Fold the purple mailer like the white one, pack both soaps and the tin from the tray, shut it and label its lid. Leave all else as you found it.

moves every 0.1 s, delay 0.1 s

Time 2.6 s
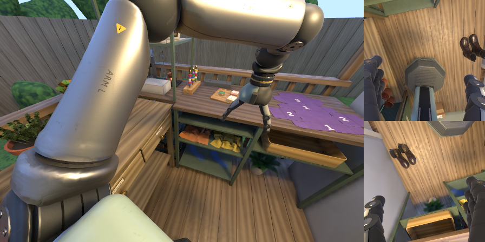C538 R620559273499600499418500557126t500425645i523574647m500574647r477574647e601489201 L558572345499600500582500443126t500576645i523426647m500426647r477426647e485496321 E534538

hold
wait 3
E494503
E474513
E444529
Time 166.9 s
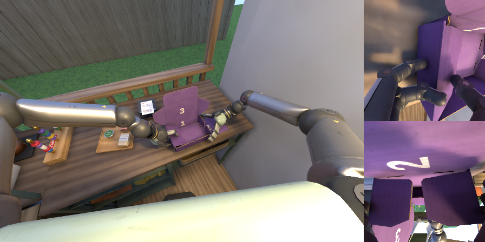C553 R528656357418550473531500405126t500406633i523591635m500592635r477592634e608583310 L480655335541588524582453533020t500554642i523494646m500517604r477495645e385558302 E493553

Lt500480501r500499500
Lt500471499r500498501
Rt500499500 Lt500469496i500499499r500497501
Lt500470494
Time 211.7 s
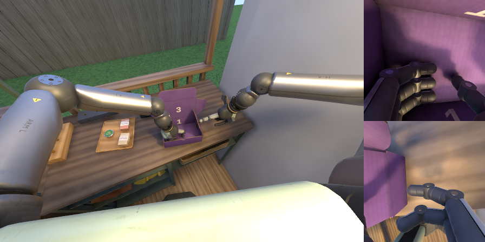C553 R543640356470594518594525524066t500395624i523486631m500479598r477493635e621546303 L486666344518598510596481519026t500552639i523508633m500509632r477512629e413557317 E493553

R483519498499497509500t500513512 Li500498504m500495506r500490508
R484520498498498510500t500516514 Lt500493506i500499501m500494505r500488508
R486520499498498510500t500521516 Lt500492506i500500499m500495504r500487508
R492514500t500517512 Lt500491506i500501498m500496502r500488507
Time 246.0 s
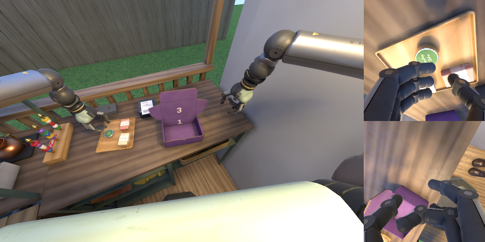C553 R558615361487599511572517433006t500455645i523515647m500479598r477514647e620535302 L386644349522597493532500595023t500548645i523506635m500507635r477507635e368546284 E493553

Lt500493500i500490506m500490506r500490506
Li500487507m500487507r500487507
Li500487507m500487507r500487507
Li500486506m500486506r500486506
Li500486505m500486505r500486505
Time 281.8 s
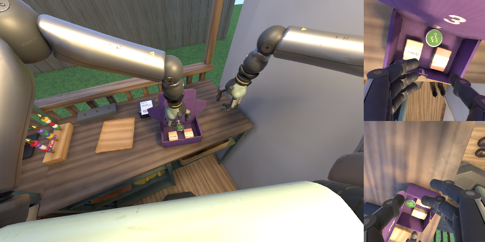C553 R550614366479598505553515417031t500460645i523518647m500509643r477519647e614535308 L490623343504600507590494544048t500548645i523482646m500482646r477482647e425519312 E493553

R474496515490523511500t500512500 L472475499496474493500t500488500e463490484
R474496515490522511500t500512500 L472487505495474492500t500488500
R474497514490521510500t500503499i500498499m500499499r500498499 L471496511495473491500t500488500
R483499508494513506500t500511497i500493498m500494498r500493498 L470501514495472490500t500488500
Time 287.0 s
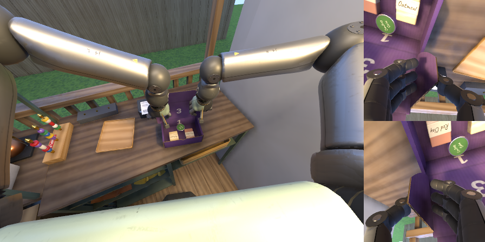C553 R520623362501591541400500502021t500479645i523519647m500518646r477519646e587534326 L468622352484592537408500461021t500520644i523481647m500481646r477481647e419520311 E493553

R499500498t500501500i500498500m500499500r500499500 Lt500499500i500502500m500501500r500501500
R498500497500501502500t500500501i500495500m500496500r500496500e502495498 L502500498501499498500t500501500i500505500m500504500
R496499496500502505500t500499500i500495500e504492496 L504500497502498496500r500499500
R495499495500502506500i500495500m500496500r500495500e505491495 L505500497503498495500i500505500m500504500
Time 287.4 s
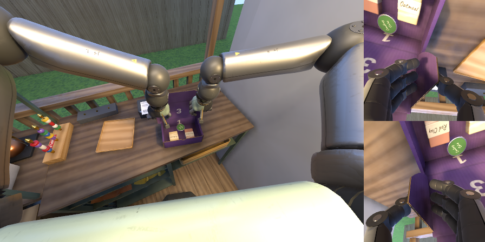C553 R520623362499591540400498503020t500478646i523516647m500517646r477517646e587533325 L469622352486592538408502460021t500521645i523484647m500483646r477482647e418520310 E493553

R493500495501501506500t500501499i500495500m500496500r500495500e505494496 L506499498503499495500i500505500m500504500r500499500
R493500496501501505500i500495500m500496500r500495500 L507499499502499495500t500499500i500505500m500504500
R493500497501501505500i500494500m500496500r500495500 L507500500502499495500t500499500i500505500m500504500
R492500497501500506500t500502499i500494499m500496500r500495500 L507500500503500495500t500499500i500505500m500504500
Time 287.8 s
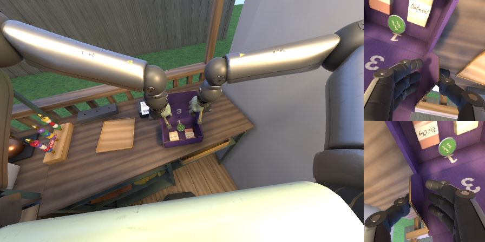C553 R517623361493591541401490505017t500477645i523511647m500512646r477512646e590532324 L472622352492591541409510459018t500523645i523490647m500487646r477481647e416521310 E493553

R492500497500500506500i500494499m500496500r500495500 L507500500503500495500i500505500m500504500
R495501498500500503500i500496500m500496500r500495500 L505501500i500504500m500504501
Rt500501500m500496500r500496500 Li500503500m500504500
Ri500501500m500498500r500499500 Lm500505500
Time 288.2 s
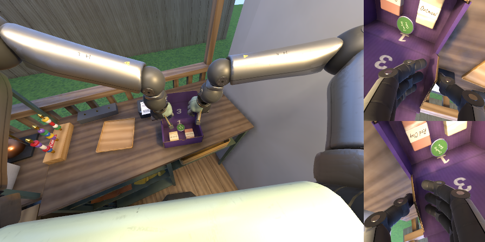C553 R514622360487590542402484505013t500477645i523505646m500508646r477506647e592534323 L474622352497590543410516459014t500524645i523495647m500492647r477481647e414522310 E493553

Rt500508498i500497499m500498499r500497499 Lt500488495i500505497m500505497r500506498
Rt500519493i500492496m500494497r500493496 Lt500477490i500511494m500509495r500512496
Rt500528487i500487493m500488494r500488493 Lt500469485i500514492m500512493r500516494
R499500499t500527486i500488493m500488494r500488493 Lt500476488m500509495r500511496
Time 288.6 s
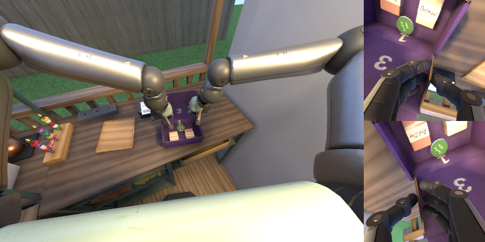C553 R514623360487590542401484505002t500484643i523501645m500503645r477501645e592534323 L474622352497590543410516459000t500514642i523501644m500498644r477488644e414522310 E493553

R500500499500499500500t500517492i500492496m500494497r500493497 L499500498500501500500t500484492i500508496m500508496r500505498
R505500499500495496500t500505498i500497499m500499500r500498500 L494500497499504503500t500496498i500503499m500503499r500498501
R511500500500492492500t500498501i500500501m500502501r500501501 L488501496497508507500t500502500i500499500m500501500r500495502
R511500501501489493500t500498501i500501501m500503501r500501500 L488501496497511507500t500502500m500500499r500495501
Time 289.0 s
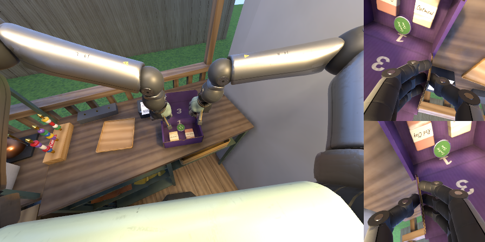C553 R516623360489591541401487500000t500485643i523501644m500502644r477502645e593534323 L472622352496591542408513463000t500513642i523502644m500497645r477491643e413522310 E493553

R510500502501487494500t500498500i500502500r500500499 L489501498499513506500t500502500i500498500m500500499
R509501502501486495500t500499500i500503500m500503500r500500499 L491501499499514505500i500498500m500499500r500498500
R507501503501487496500t500497500i500504500m500504500r500501499 L492501499499514504500t500503500i500496500m500497500r500496500
R507501503500487496500t500494500i500509501m500509501r500507500 L491501499499514504500t500503500m500496500
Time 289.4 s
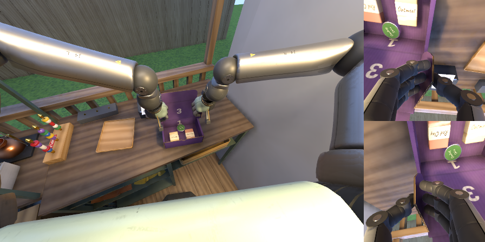C553 R520623361488591540402496481005t500481644i523503645m500505645r477505645e596534321 L468622352496591541402504482003t500516642i523500643m500496644r477487644e410521308 E493553

R507499502500487496500t500492500i500513501m500512501r500514500e509494493 L491499498499514503500t500503500m500497500r500498500e488493491
R506489496501489498500t500491500i500513501m500511501r500516500 L494489494500511502500m500499500
R507478490500491499500t500496501m500507501r500509501 L496477488500508501500t500500499r500502500
R507472487500493500500t500499501i500505501m500504501r500503501 L497472485500507500500t500499500
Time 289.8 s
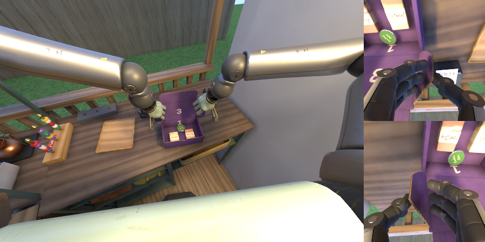C553 R523619361485591538407500463025t500473644i523515646m500516646r477518645e601532317 L465619350500592540400500500009t500520643i523497643m500493644r477484644e404519305 E493553

R506473487500494500500t500501501 L498474486500506500500t500500501i500498501m500498501
R504485492500496500500t500502500 L498485492500503500500t500502502i500492502m500493502r500498502
R501496498t500503500i500501500 L499496498500501500500i500487503m500490502r500497502
Rt500503500 Li500487502m500491501r500496502
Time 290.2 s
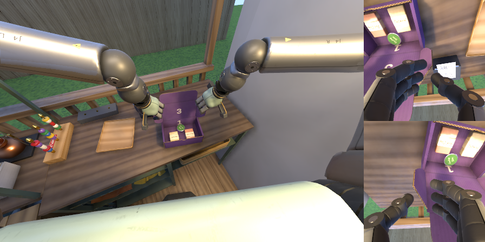C553 R526610358482591536410500456027t500473645i523518647m500518646r477519646e607529313 L465610346503591540400500507013t500520643i523493645m500489645r477485645e399513300 E493553

Rt500504500 Lt500500501m500494501
L499501498
Rt500503500 Li500498500
Lm500499500
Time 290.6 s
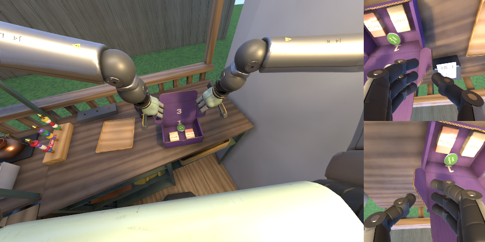C553 R526610357482592536410500456023t500477645i523519647m500518646r477519646e607529312 L464610346503592540400500507021t500521644i523482646m500482647r477482646e399513299 E493553

R500500498t500502500
Lm500499500
hold
hold
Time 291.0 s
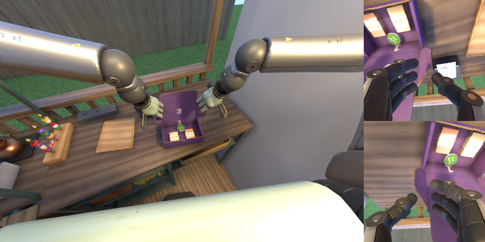C553 R526610357482592536410500456021t500479645i523519647m500518646r477519646e607529312 L464610346503592540400500507022t500521645i523482646m500481647r477482646e399513299 E493553

R516501503501498500500t500498500i500502500m500503500r500502500 L498480495t500499500i500501500m500502500r500501500
R530502508501494501500t500494500i500506500m500506500r500506500e529508477 L496461492t500496500i500504500m500505500r500504500e492475477
R527502510502485503500t500491500i500509500m500509500r500509500 L498456493500503501500e493473476
R517503512503477505500t500491500i500509500m500509500r500509500 L500462496499507503500t500496500i500504500m500505500r500504500e497479481
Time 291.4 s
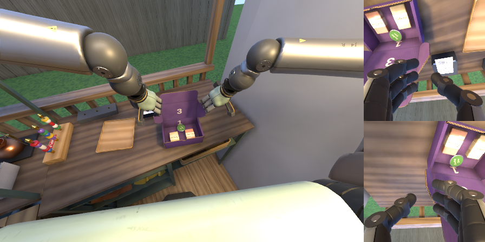C553 R534610360479591536413499450027t500476645i523522647m500522647r477522646e614531307 L464599344503591540400500508018t500519645i523483646m500484647r477483646e397508295 E493553

R510505514503474505500 L503475504498515506500t500496500i500504500m500505500r500504500e505486491
R507505516503473505500 L507488512497522509500t500496500i500504500m500505500r500504500e512490499
R505504516503472505500 L510494515497526511500t500496500i500504500m500505500r500504500
R506504515503472505500 L511494515497527512500t500496500i500504500m500505500r500505500
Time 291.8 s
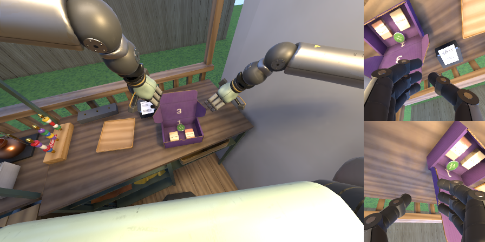C553 R537612366459587526440495420042t500469645i523529647m500529647r477529646e623538299 L466589348503593536406490533008t500515645i523488646m500489647r477488646e398502291 E493553

R506504513504472506500 L511493514497527511500t500496500i500504500m500505500r500505500
R505504513504471506500 L511493513497527511500t500496500i500504500m500505500r500505500
R504504514504472505500 L510494513497527511500t500496500i500504500r500505500
R504504515504472505500 L510494514497527511500t500496500i500504500e529489502
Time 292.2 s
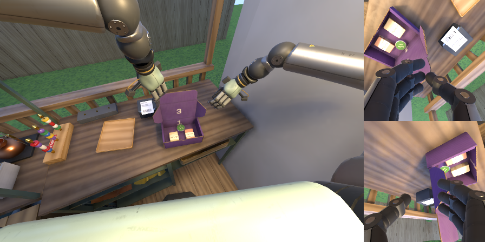C553 R539613372443582509479496402043t500469645i523529647m500530647r477530646e622541301 L471586354501595530430479569000t500511645i523492646m500494647r477493647e407500294 E493553

R504504515503472505500e472489527 L510494514497527511500t500496500
R504503513503474505500 L512494514498527511500t500496498m500504498r500502499
R502501507502484503500 L513498512498523510500t500497498m500504498
R500501501501494501500 L515502510498519508500
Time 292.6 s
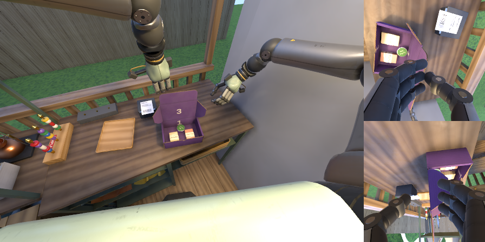C553 R541615378437577489517500402043t500469645i523529647m500530647r477530646e611538311 L476584360497596526467474591000t500509645i523495646m500494647r477496646e420496295 E493553

L519509506499511504500t500497499r500501500
L520514503m500503499
L512511501
R498501499
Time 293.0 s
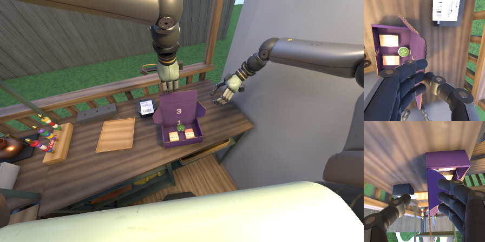C553 R541615378437577488520500402043t500469645i523529647m500530647r477530646e609538313 L484588364495597525481474595000t500509645i523496646m500494647r477497646e430498299 E493553

L499501499
hold
hold
hold
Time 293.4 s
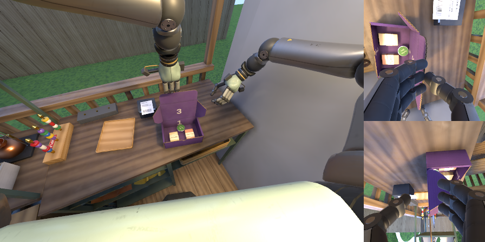C553 R541615378437577488520500402043t500469645i523529647m500530647r477530646e609538313 L485588364495597525481474595000t500508645i523496646m500494647r477498646e432498299 E493553

hold
R500501500
hold
hold
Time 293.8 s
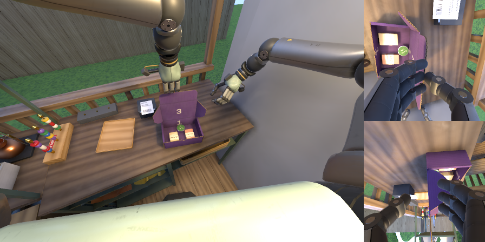C553 R542615379437577488519500402043t500469645i523529647m500530647r477530646e609538313 L485588364495597525481474595000t500508645i523496646m500494647r477498646e432498299 E493553

hold
L499506498t500498499
L498512498
L498514499
L499511498
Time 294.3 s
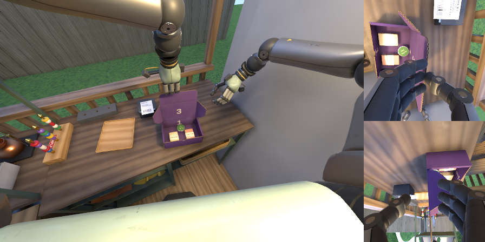C553 R542615379437577488520500402043t500469645i523529647m500530647r477530646e609538313 L484590364495597525481474595000t500508645i523496646m500494647r477498646e431499300 E493553

L500507493
L501504488501500501500
L501503486
L501503486501500500500t500495498i500502499m500505498r500502500
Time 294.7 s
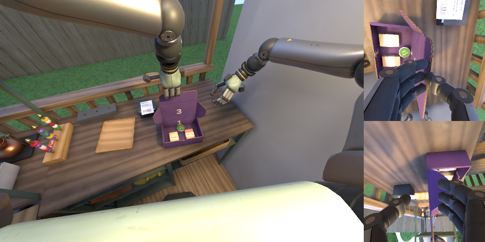C553 R542615379437577488520500402043t500469645i523529647m500530647r477530646e609538313 L485593361494596526481474594000t500509645i523496646m500494647r477498646e431500301 E493553

L501505486502500500500t500493497i500503499m500507498r500503499
L502507485504500501500t500483491i500508496m500513495r500508496e501494495
L502509484505500501500t500475484i500513493m500518491r500512493e502494495
L503512483506500501500t500476484r500511494
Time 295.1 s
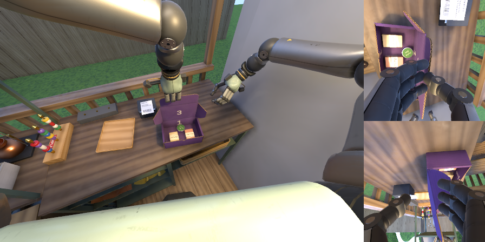C553 R542615379437577488520500402043t500469645i523529647m500530647r477530646e609538313 L486594356494595530481470593000t500506643i523499645m500494648r477501645e430499300 E493553

L503517482508500502500t500476484m500519490
L503523483510500502500
L502528485510500502500
L502530488509500502500t500475485
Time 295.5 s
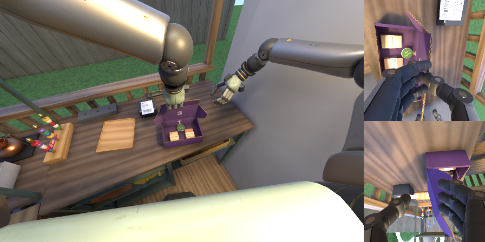C553 R542615379437577488520500402043t500469645i523529647m500530647r477530646e609538315 L487598349492590543482456588000t500506643i523501644m500495647r477501645e433497300 E493553

L501527492507499502500
L501524494
L500523496502500500500t500477486m500520490
L499523498502500500500e510508506
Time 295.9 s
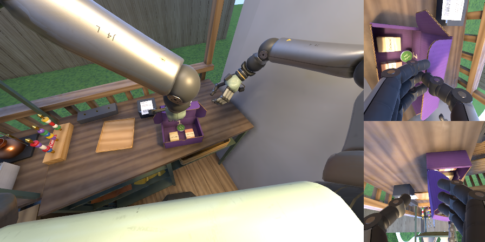C553 R542615379437577488520500402043t500469645i523529647m500530647r477530646e609538313 L488608345489585552484447583000t500504642i523499645m500493648r477500646e440501302 E493553

L498524501502500500500e512509505
L499521503503500500500t500480487i500503498m500520490r500505497e508509506
L499513501i500501500r500501500
L498501500500500500500t500482488r500499500
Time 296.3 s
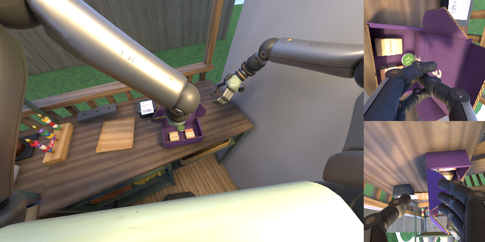C553 R542615379437577488520500402043t500469645i523529647m500530647r477530646e609538313 L488617346489583555484444582000t500500641i523509639m500490648r477511639e445506305 E493553

L498484501497500499500t500485490i500499501m500521490r500498501
L497469504494500498500t500487492i500498501m500520491r500497501
L493461512492500498500t500488492i500498501
L489460520490500498500t500491495i500497502m500518492r500497502
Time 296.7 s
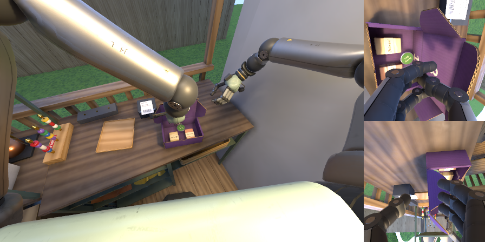C553 R541615379437577488520500402043t500469645i523529647m500530647r477530646e609538313 L487611347490585551483448584000t500498640i523508640m500489649r477509640e439503303 E493553

L483462527488500498500t500496497i500495503m500515494r500495503e472487487
L479467528488500498500t500501500i500493504m500511496r500493504
L486480517492500498500t500506502i500492504m500508498r500492504
L495494505t500507502i500493503m500506498r500493503
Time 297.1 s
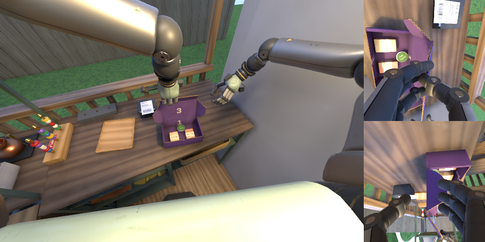C553 R542615379437577488520500402043t500469645i523529647m500530647r477530646e609538313 L481595358492593536482463591000t500500641i523504643m500489649r477504643e427498298 E493553

Lt500505501i500496502
Lr500498501
Lt500501500
hold
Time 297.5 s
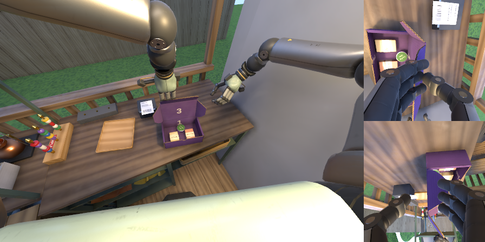C553 R542615379437577488520500402043t500469645i523529647m500530647r477530646e609538313 L480593359493594533482466592000t500506643i523498646m500492648r477498646e426498298 E493553

R498500499
L498502498
hold
hold
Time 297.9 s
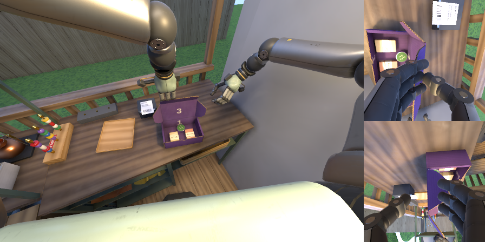C553 R542615379437577488520500402043t500469645i523529647m500530647r477530646e609538313 L480593359493594533482466592000t500507643i523497646m500492648r477498646e426498298 E493553

Lm500504499
hold
L501503497t500499501
L505507494499500500500t500499500m500504498
L508511492
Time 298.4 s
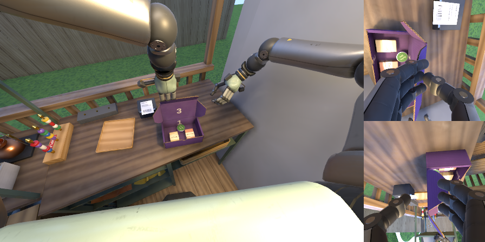C553 R542615379437577488520500402043t500469645i523529647m500530647r477530646e609538313 L481594358493594533482466592000t500507643i523497646m500493648r477498646e426498298 E493553

L509512491499499500500
L508512490
L507512489
L506514487502500500500
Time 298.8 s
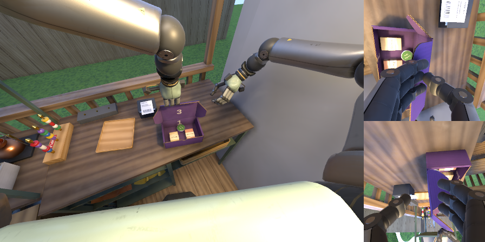C553 R542615379437577488520500402043t500469645i523529647m500530647r477530646e609538313 L485599355493594532481467593000t500506643i523497646m500493648r477498646e429500300 E493553

L505515485505500500500
L503517484507500501500
L502520485509500502500
L502522488508500502500m500503499e516502502
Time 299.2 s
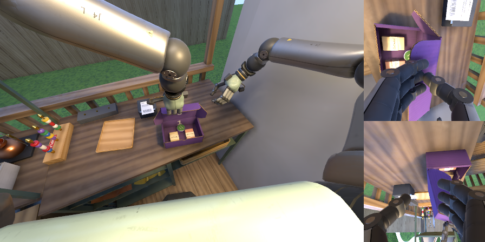C553 R542615379437577488520500402043t500469645i523529647m500530647r477530646e609538313 L487605349492592539481460590000t500507643i523497646m500493648r477498646e432501302 E493553

L501523491507500502500t500500499
L500524495506500501500t500500499m500502499
L499525498505500501500
L499520500503500501500
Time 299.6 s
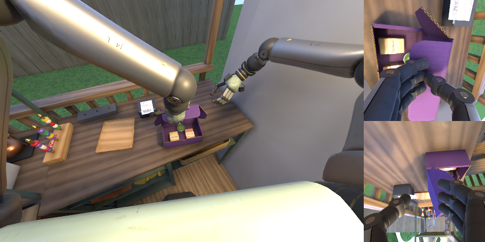C553 R542615379437577488520500402043t500469645i523529647m500530647r477530646e609538314 L487614346490587549483450585000t500508643i523497646m500495647r477498646e439504304 E493553

L499510500t500499500
L498504500
Lm500501500
hold
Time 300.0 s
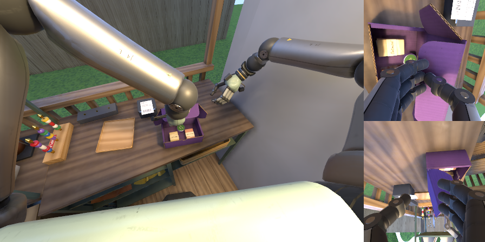C553 R541615379437577488520500402043t500469645i523529647m500530647r477530646e609538313 L487618346489586550483449584000t500508643i523497646m500494647r477498646e442507306 E493553

Lt500499500
L499500500t500499500
L498489501499500499500t500499500
L497475502497500499500t500500499
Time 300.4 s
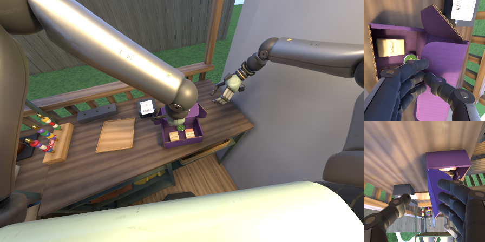C553 R541615379437577488520500402043t500469645i523529647m500530647r477530646e609538313 L487617346489586550483449584000t500508643i523497646m500494648r477498646e442507306 E493553

L493466508495500499500t500500499m500501499e478479485
L489464515494500499500t500500499e476480484
L486464521493500498500t500500501
L483467523492500498500t500497500i500501499m500503499r500501499
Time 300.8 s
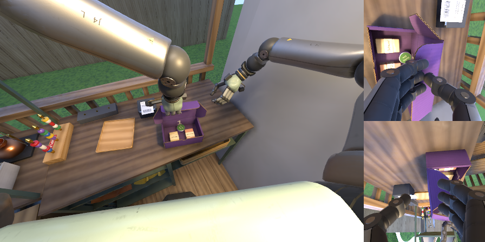C553 R541615379437577488520500402043t500469645i523529647m500530647r477530646e609538314 L484603352491590543482456588000t500508642i523497646m500493647r477498646e433500301 E493553

L487479516494500499500t500487494i500507497m500509496r500507497
L495492505t500480489i500510495m500513494r500511495
Lt500488493i500506497m500510495r500506497
Lt500497498i500499500m500507497r500499500
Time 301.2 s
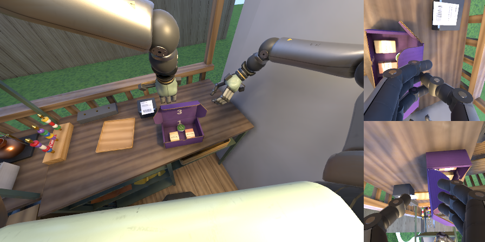C553 R542615379437577488520500402043t500469645i523529647m500530647r477530646e609538313 L481595357492593537482463591000t500502640i523504643m500492648r477505643e427498298 E493553

Lt500505502i500493503m500504499r500493503
L498501499t500506502i500493503m500503499r500492503
R498502499 L490500498498500499500t500506502i500493503m500501500r500493503
R497504498501500501500 L472498494493500498500t500512502i500487502m500492500r500487502
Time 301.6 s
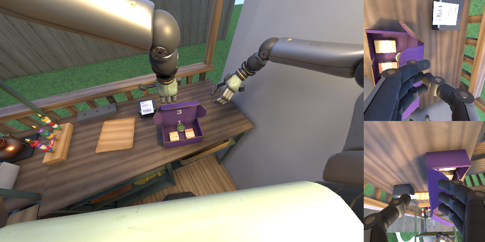C553 R541615379437577488520500402043t500469645i523529647m500530647r477530646e609538313 L480595357492593536482463591000t500507642i523499645m500492648r477499645e427498298 E493553

R496505496501500502500 L458496491489500497500t500522502i500482501m500482500r500482501
R495506496501500502500 L452496489488500497500t500524502i500478501m500482500r500478501e461498485
R495506496501500502500 L457499491490500495500i500481500m500483499r500481500e464501486
R496507496501500502500 L469506496493501491500t500510500i500487500r500487500e461510490
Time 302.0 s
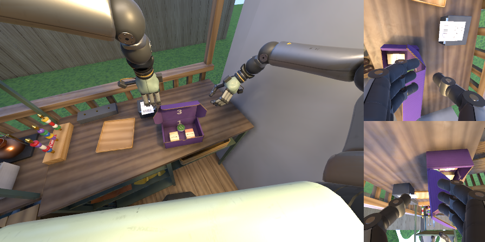C553 R540617378435575489520502402043t500469645i523529647m500530647r477530646e610540313 L463593353496598522480478596032t500526644i523480647m500477648r477480647e412498294 E493553

R497507497500500502500 L478513501496501487500t500504500e459518492
R497506498500499502500 L482518504498501484500m500498500e458523491
R496506497501499502500 L483519505500501483500
R495506496501500503500 L484519505500502483500
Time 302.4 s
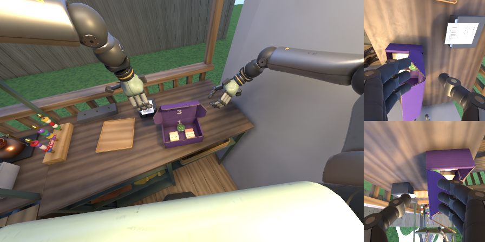C553 R539620377433573488520503402043t500469645i523529647m500530647r477530646e611542312 L455599354517597516478488597045t500532645i523471646m500469647r477471647e394506290 E493553

R496506496 L485520505500502483500t500499500m500501500
R497507497501500502500 L486520505500501483500
R497507497501500502500 L486520505500501483500
R496507497501500502500 L486520505500502483500
